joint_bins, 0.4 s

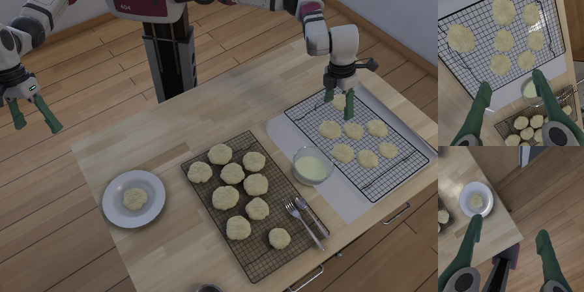R joints 80 19 50 -151 108 -158, 625 -101 239, 32 17 -93, -8 -97 -21, 100. L joints 10 90 81 77 -90 -64, 364 654 158, 14 22 -96, 82 52 24, 78. Torso joints 781. Camera 1023 421 900, -53 -9 -84, -17 99 0

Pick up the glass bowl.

114 145 147 132 124 121 255 118 119 153 112 150 99 148 128
